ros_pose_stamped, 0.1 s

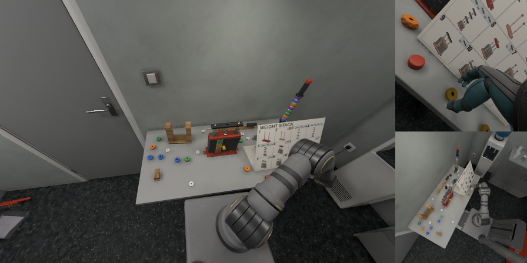R 283 -415 34, 0 0 -100, 100 1 0, 48, tips 12 9 105, 18 69 105, 4 69 105. Base. Camera 17 148 791, 66 -8 -75, -12 -99 0
pose: {position: {x: 0.2831, y: -0.4149, z: 0.0344}, orientation: {x: -0.702, y: -0.712, z: 0.000, w: 0.003}}
gripper: {position: 0.0475}
thumb: {thumb_x: 0.0125, thumb_y: 0.0092, thumb_z: 0.1048}
index: {index_x: 0.0179, index_y: 0.0692, index_z: 0.1052}
middle: {middle_x: 0.0036, middle_y: 0.0694, middle_z: 0.1055}
base: {forward: 0.0000, left: 0.0000, turn_left: 0.000}

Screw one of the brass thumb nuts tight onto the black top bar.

pose: {position: {x: 0.2833, y: -0.4150, z: 0.0314}, orientation: {x: -0.703, y: -0.712, z: 0.001, w: 0.002}}
gripper: {position: 0.0461}
thumb: {thumb_x: 0.0125, thumb_y: 0.0111, thumb_z: 0.1047}
index: {index_x: 0.0179, index_y: 0.0678, index_z: 0.1052}
middle: {middle_x: 0.0036, middle_y: 0.0680, middle_z: 0.1054}
base: {forward: -0.0001, left: 0.0002, turn_left: 0.000}
